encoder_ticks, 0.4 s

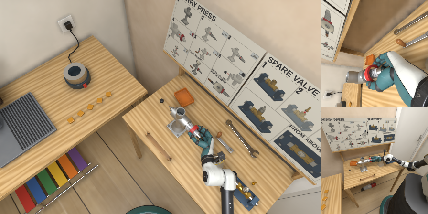R joints 9 26 102 -140 36 -85, 575 -178 985, 66 75 -6, 66 -62 -42, 52, tips 15 13 124, 21 79 125, 4 80 126, -12 74 121, -28 76 109. Torso joints 348. Base. Camera 183 -70 1968, 45 6 -89, 12 -99 0
2151,2348,3212,461,2460,1086,52,15,13,124,21,79,125,4,80,126,-12,74,121,-28,76,109,348,0,0,2048

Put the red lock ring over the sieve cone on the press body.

2188,2266,3159,449,2441,1026,37,17,35,121,21,68,124,4,72,124,-13,72,122,-28,76,109,348,0,0,2048
